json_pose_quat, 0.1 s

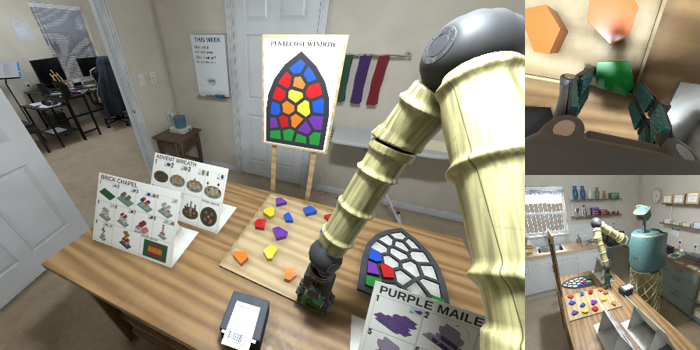R 497 -168 903, 0 1 -100, -52 -85 0, 71. Base. Head 0 33. Camera 139 -1 1626, 83 0 -55, 0 -100 0
{"arm": {"position": [0.497, -0.168, 0.903], "rotation": [0.003, -0.963, 0.270, 0.002], "gripper": 0.071}, "base": [0.000, 0.000, 0.000], "head": [-0.003, 0.584]}

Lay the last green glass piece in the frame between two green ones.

{"arm": {"position": [0.497, -0.167, 0.897], "rotation": [0.003, -0.963, 0.270, 0.001]}, "head": [-0.001, 0.584]}
